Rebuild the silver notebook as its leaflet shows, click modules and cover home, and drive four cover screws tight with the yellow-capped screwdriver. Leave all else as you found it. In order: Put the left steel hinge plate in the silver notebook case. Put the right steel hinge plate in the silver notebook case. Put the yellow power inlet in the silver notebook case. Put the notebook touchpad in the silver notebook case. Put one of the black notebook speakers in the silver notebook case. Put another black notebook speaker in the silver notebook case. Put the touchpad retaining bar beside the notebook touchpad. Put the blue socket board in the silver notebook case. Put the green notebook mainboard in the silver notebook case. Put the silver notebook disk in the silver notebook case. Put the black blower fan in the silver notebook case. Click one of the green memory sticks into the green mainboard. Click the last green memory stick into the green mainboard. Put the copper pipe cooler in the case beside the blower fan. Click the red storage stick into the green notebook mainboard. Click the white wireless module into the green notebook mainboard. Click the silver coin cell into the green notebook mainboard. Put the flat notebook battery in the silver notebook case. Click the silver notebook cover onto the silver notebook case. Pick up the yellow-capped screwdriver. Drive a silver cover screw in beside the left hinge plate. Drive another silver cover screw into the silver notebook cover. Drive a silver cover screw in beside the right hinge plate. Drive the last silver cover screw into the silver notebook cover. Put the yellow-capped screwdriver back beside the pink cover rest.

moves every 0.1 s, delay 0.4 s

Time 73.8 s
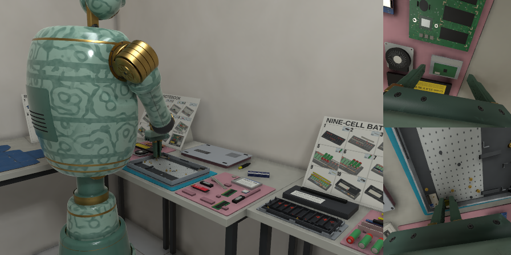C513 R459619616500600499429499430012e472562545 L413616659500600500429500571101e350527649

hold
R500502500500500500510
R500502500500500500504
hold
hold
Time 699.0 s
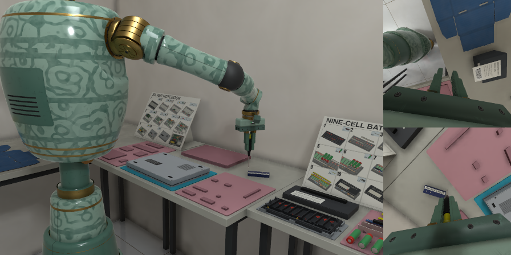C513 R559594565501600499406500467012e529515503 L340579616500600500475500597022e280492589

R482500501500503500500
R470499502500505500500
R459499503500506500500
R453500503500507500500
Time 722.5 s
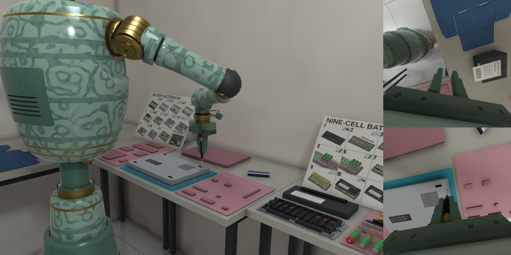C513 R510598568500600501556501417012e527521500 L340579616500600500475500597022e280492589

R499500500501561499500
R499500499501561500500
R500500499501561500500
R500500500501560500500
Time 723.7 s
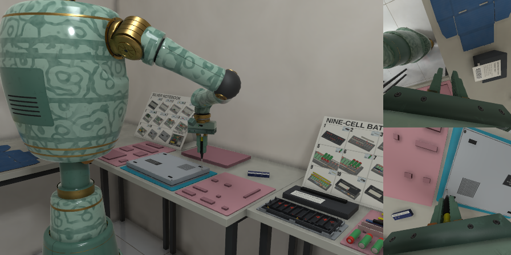C513 R510598568500600500413500549012e527522501 L340579616500600500475500597022e280492589

R500500500500556500500
R500500500500536500500
hold
hold
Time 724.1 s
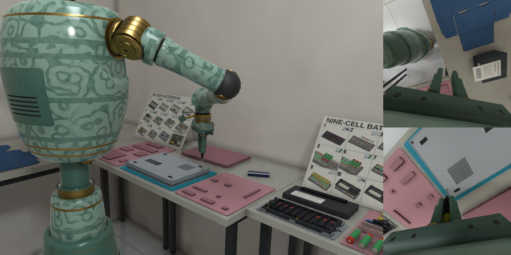C513 R510598568499600499483500599012e527522501 L340579616500600500475500597022e280492589

R500500500500500500500
hold
hold
R499499500500475500500
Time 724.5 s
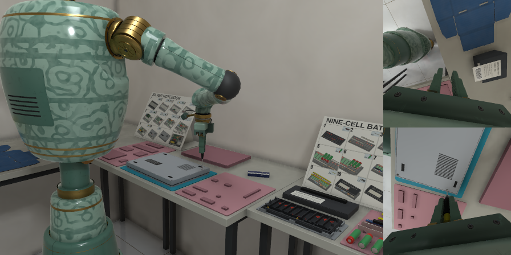C513 R510598568499600499526501597012e527522501 L340579616500600500475500597022e280492589

R499498500500451500500
R500497499500440500500
R500497499500440500500
R500498499499440499500
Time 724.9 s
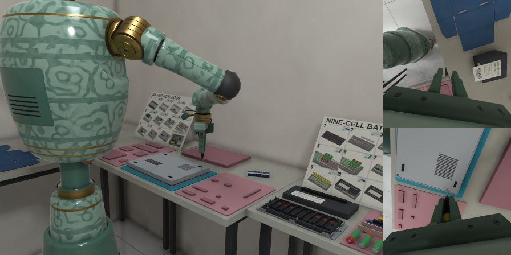C513 R510598568499600499523501597012e526522501 L340579616500600500475500597022e280492589

R500499499499440499500
R499500500499439500500
R500500500500443500500
R500500500500464500500
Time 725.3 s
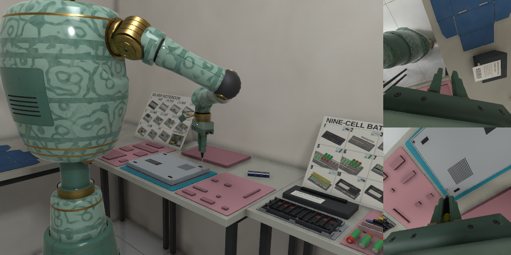C513 R510597568500600499441500581012e527522501 L340579616500600500475500597022e280492589

R500500499500486500500
hold
hold
hold
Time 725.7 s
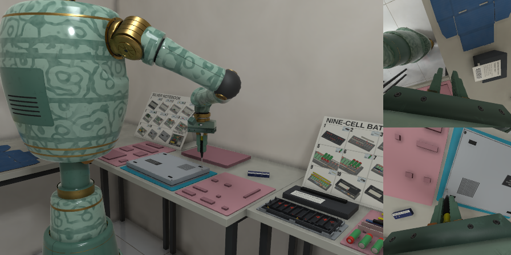C513 R510598568500600500400501508012e527522501 L340579616500600500475500597022e280492589

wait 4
R500499500500475500500
R501500500499450500500
R501500500499440500500
R500500500499440500500
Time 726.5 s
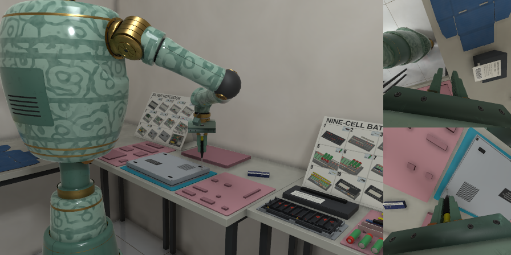C513 R510598568500600500400500506012e527522501 L340579616500600500475500597022e280492589

R500500500500440500500
R500500500500439500500
R500500500499439500500
R500500500499440499500
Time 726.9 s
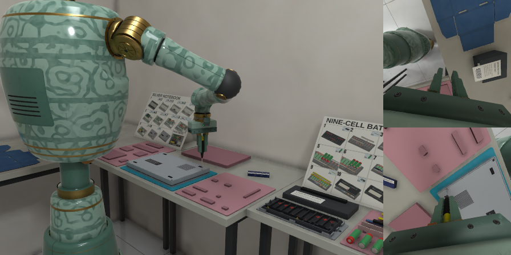C513 R510598568500600500419500442012e527521501 L340579616500600500475500597022e280492589

R500500500500440499500
R500500500500439500500
R499500500499439500500
R500500500500439500500
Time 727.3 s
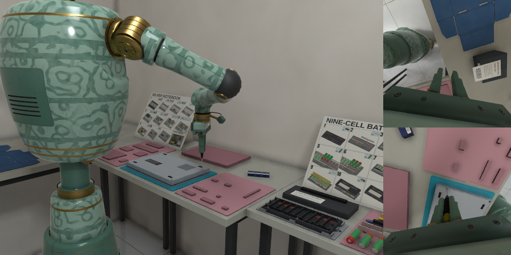C513 R510598568501600500504500400012e527521501 L340579616500600500475500597022e280492589

R500500500500439500500
R500500499500439500500
R499500499500440500500
R500501500500447500500
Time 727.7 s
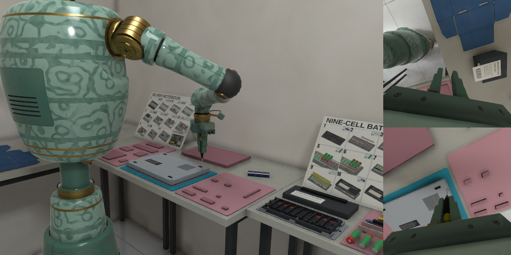C513 R510598568501600500573500432012e527521501 L340579616500600500475500597022e280492589

R500501500500488500500
R500500500500533501500
R500500499500556501500
R500500499500561500500
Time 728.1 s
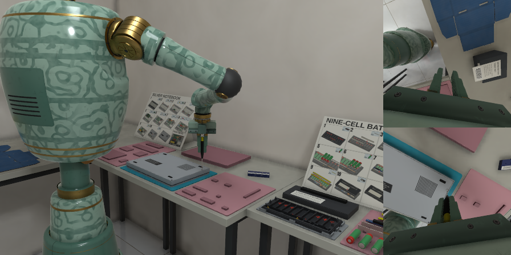C513 R510598568500600502598500521012e527521500 L340579616500600500475500597022e280492589

R500500500499561500500
R500500500500560500500
R500500500500561500500
R500500499500561499500e501498502
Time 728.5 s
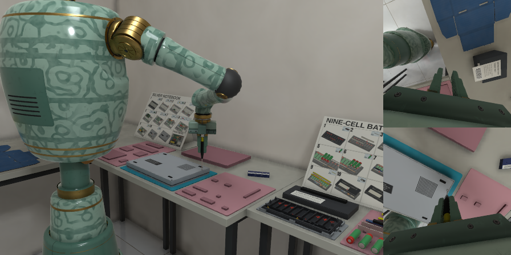C513 R510598568500600501591501458012e527521500 L340579616500600500475500597022e280492589

R500500499500561499500
R500500499501561500500
R500500500501561500500
R500500500501561500500
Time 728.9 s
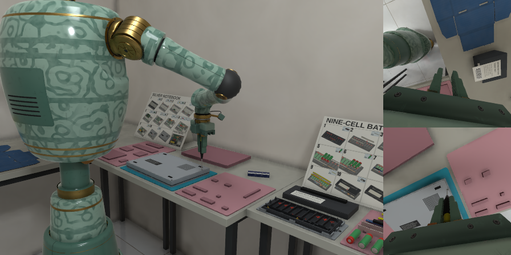C513 R510598568501600500525500403012e527521501 L340579616500600500475500597022e280492589

R499500500501561500500
R499500499501560500500
R500500499501561501500
R500500500501561501500
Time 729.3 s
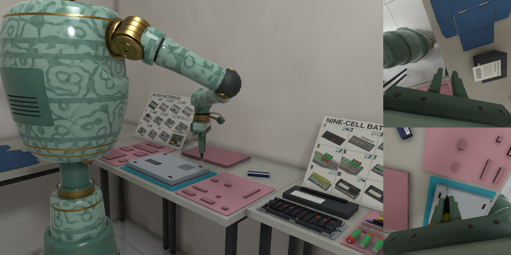C513 R510598568501600500450500414012e527521501 L340579616500600500475500597022e280492589

R500500500500561501500
R500500500500561501500
R500500500500561500500
R500500500500561500500
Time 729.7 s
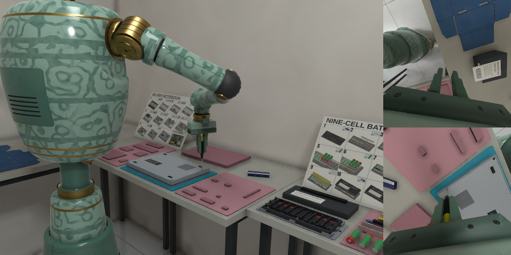C513 R510598568500600500400500496012e527522501 L340579616500600500475500597022e280492589

R500500500501561500500
R500500500501561500500
R500500500500561499500
R500500500500557499500
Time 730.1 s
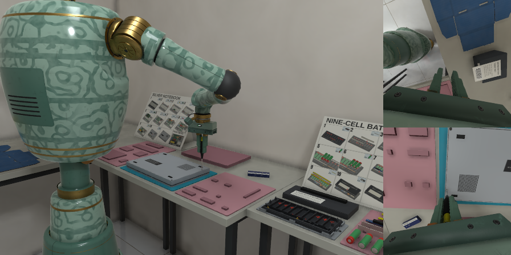C513 R510598568499600499426500567012e527522501 L340579616500600500475500597022e280492589

R501500500500536500500
R501500500501514500500
hold
hold
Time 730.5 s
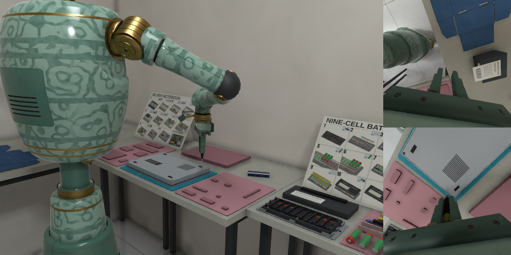C513 R510598568499600499505501600012e526523501 L340579616500600500475500597022e280492589

hold
hold
hold
R500499499499475500500
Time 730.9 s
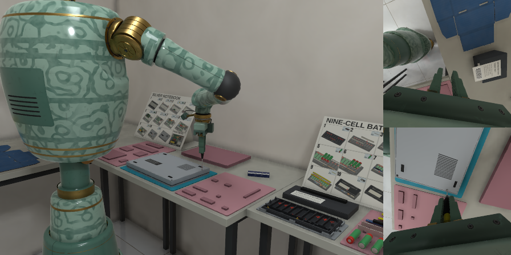C513 R510598568499600500527500596012e526523501 L340579616500600500475500597022e280492589

R500498499499451500500
R499497500500440500500
R499497500500439500500
R500498499499440500500
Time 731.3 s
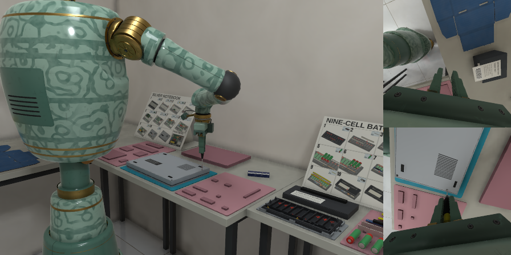C513 R510598568499600500523500597012e526523501 L340579616500600500475500597022e280492589

R500499499499440500500
R500500500500439500500
R500500500500439500500
R500500499499439500500
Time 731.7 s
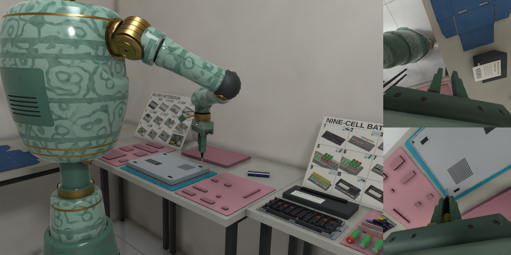C513 R510598568500600499433500574012e527522501 L340579616500600500475500597022e280492589

R501499500499439500500
R500499500499439500500
R500500500499440500500
R500500500500439499500
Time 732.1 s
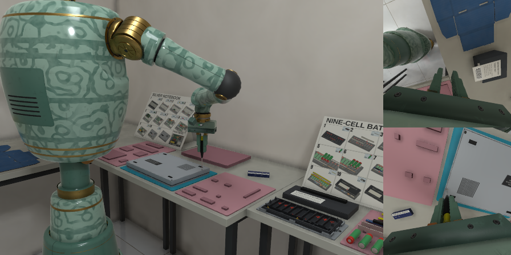C513 R510598568500600499400500494012e527522501 L340579616500600500475500597022e280492589

R500500500500439500500
R500499500499440500500
R500499500499439499500
R500500500500440499500
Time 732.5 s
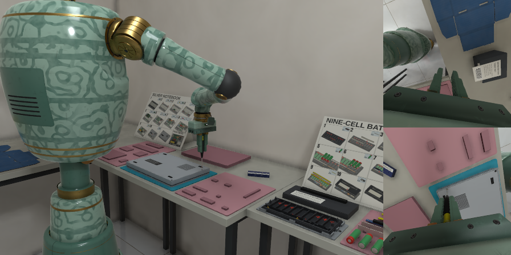C513 R510598568501600500442500419012e527522501 L340579616500600500475500597022e280492589

R500500499500439500500
R500500499500439500500
R500499500500439500500
R500500500499439500500
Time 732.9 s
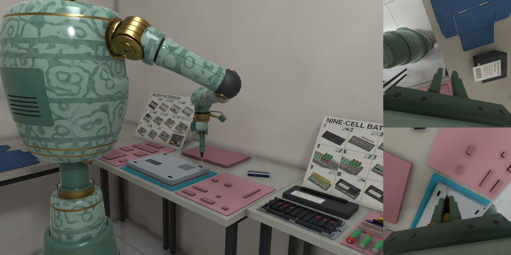C513 R510597568501600500515500401012e527521501 L340579616500600500475500597022e280492589

R500500500499443500500
R500500500500464500500
R500499500
R500499500500498501500
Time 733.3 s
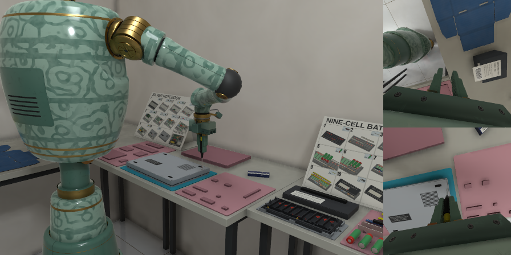C513 R510597568501600501586500450012e527521500 L340579616500600500475500597022e280492589

hold
R500500500500500500500
hold
hold
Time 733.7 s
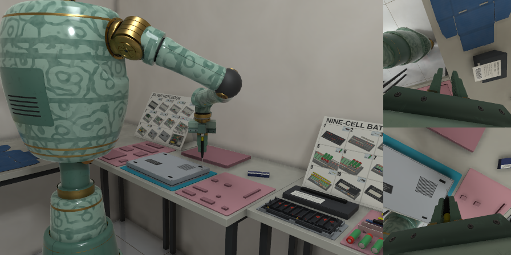C513 R510598568500600501600501490012e527521500 L340579616500600500475500597022e280492589

hold
hold
hold
hold
hold
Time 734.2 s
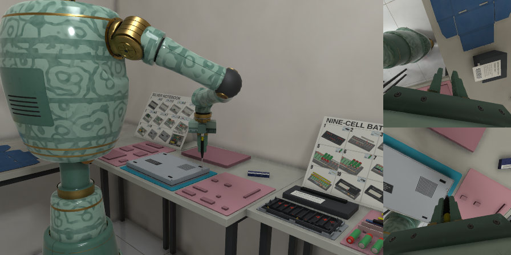C513 R510598568500600501600501490012e527521500 L340579616500600500475500597022e280492589

hold
Re504490505
Re507482509
Re507480510
Re506481510
R499499500e505481511
Re504481511
Re503482513
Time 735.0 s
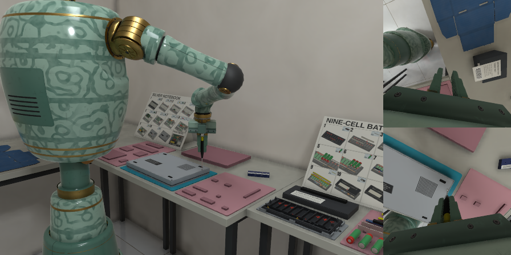C513 R510598568500600501600500490012e530515503 L340579616500600500475500597022e280492589

Re503481513
R500499500500499500500e502481514
R500499500e501480514
Re500484513
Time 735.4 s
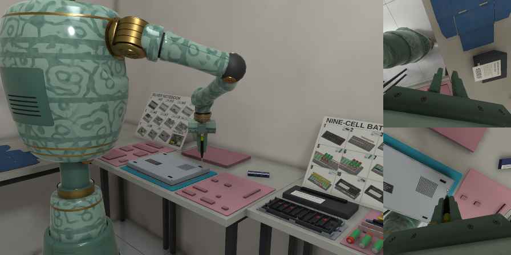C513 R510598568500600501600500490012e531507508 L340579616500600500475500597022e280492589

hold
hold
hold
R500501499500488500500
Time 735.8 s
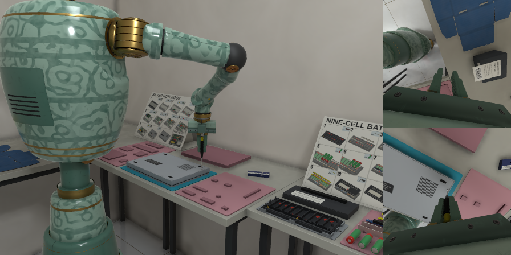C513 R511598568500600501600500491012e532499513 L340579616500600500475500597022e280492589

R500502500500475500500
R500502500500470500500
R499501500499475500500
R500500500499506500500
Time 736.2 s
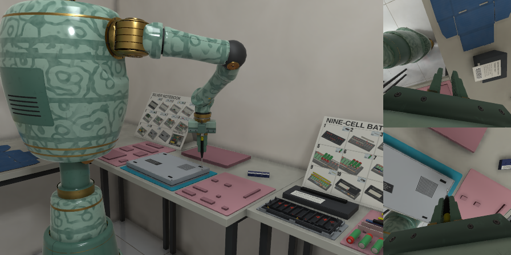C513 R510598568500600501600500503012e532499514 L340579616500600500475500597022e280492589

R500499500500540500500
R500499500501558500500e500498501
R500500499501561500500
R500500500500561500500
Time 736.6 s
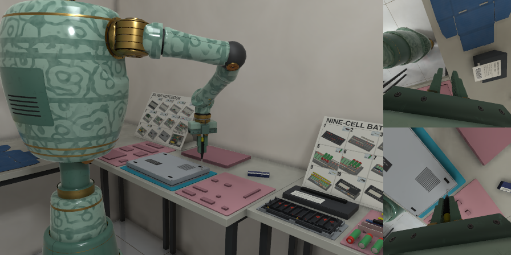C513 R510598568499600500598501521012e532500514 L340579616500600500475500597022e280492589

R500500499500561500500
R500499499501561500500e500498502
R500500499501561500500
R499500500500560500500
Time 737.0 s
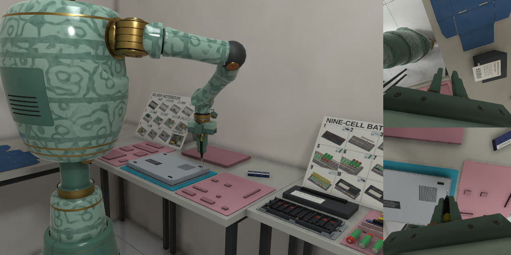C513 R510598568500600501580500440012e532500514 L340579616500600500475500597022e280492589

R500500500500560500500
R500500499501561501500
R500500499501561501500e500499500
R500499499500561501500
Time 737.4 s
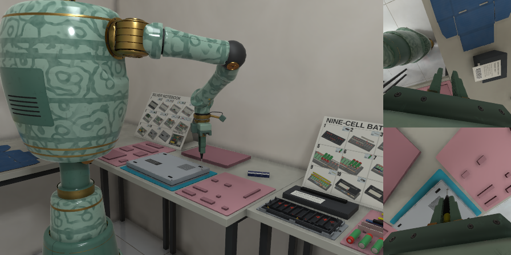C513 R510598568501600500492500400012e532499515 L340579616500600500475500597022e280492589

R500499500499560500500
R500500500499561500500
R500500500500561500500e500498502
R500500500501561500500
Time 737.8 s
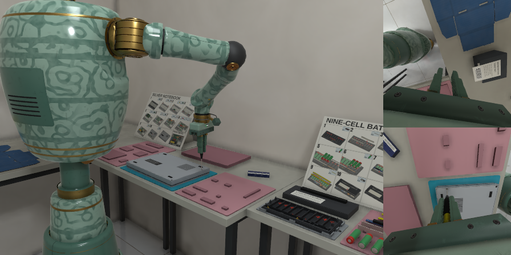C513 R510598568500600500425500434012e532499514 L340579616500600500475500597022e280492589

R499500500500561500500
R499499500500561500500
R500499500501560500500e500498501
R500500500501560500500
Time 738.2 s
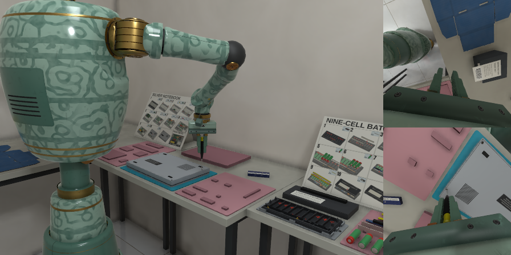C513 R510599568500600499402500517012e532499515 L340579616500600500475500597022e280492589

R500500500501561500500
R500500500501561500500
R500499500501557500500
R500499499501537500500
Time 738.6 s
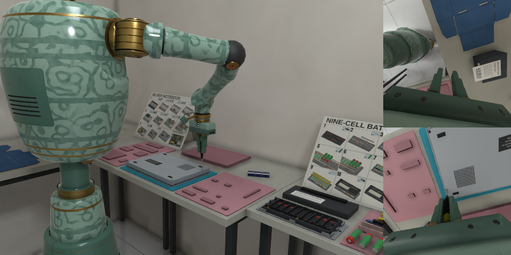C513 R510599568500600499461501592012e532499515 L340579616500600500475500597022e280492589

R500500499
R500500500500502500500
hold
hold
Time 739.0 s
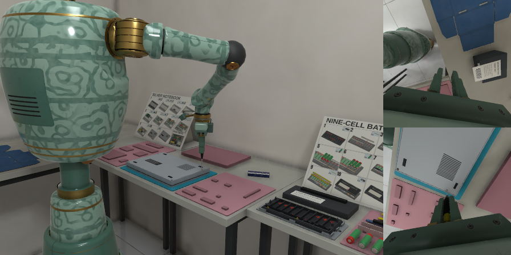C513 R510598568500600500524500597012e532499515 L340579616500600500475500597022e280492589

hold
hold
hold
R500499499500476500500e500497502
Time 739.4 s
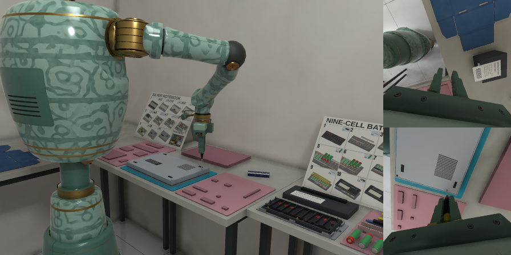C513 R510598568500600500526500597012e532499515 L340579616500600500475500597022e280492589

R500498499500451500500
R500497500500440500500
R500498499499440500500
R500498499499440500500
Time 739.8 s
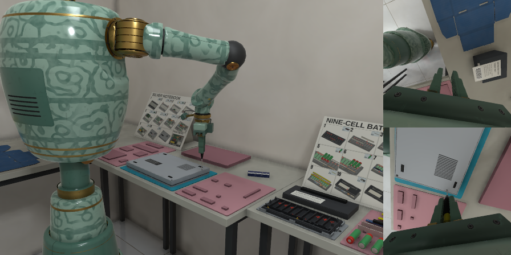C513 R510598568500600500513500599012e532499515 L340579616500600500475500597022e280492589

R500499500499440500500e500498501
R500500500499439500500
R500500500499439499500
R500499500500439499500
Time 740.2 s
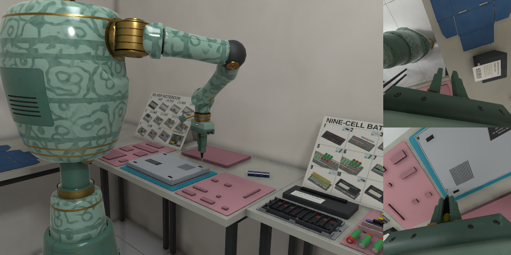C513 R510598568499600499425500566012e532499514 L340579616500600500475500597022e280492589

R500499499500439500500
R500500499500440500500e500498501
R500500500500439499500
R500499500500439499500
